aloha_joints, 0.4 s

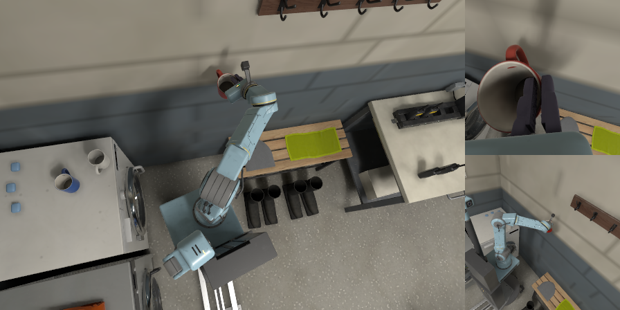R joints 70 -5 18 105 46 64 66, 441 -247 541, 87 4 -48, 16 -96 21, 7. Torso joints 590. Base. Camera -25 127 1446, 21 -24 -95, -42 -90 14
[1.227, -0.082, 0.322, 1.841, 0.811, 1.109, 1.158, 0.10, 0.590, 0.000, 0.000, 0.000]

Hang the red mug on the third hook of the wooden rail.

[1.228, -0.081, 0.321, 1.840, 0.812, 1.110, 1.159, 0.00, 0.590, 0.021, -0.005, -0.234]
